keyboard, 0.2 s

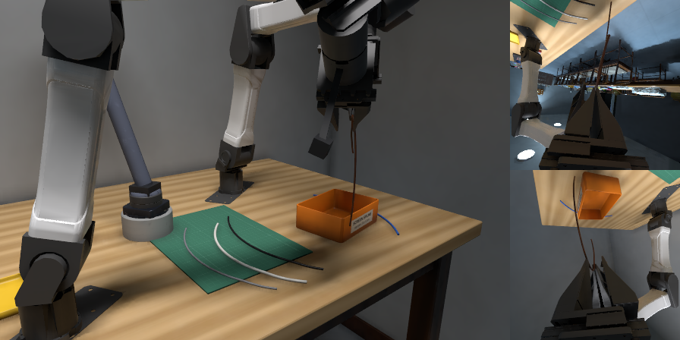R 142 85 589, 26 56 79, -95 1 30, 23. L 164 72 634, -23 61 -76, 95 -3 -31, 2. Camera 324, 0 26 97, 100 -1 0

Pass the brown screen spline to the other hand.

R> a2 r4 s10 L> x1
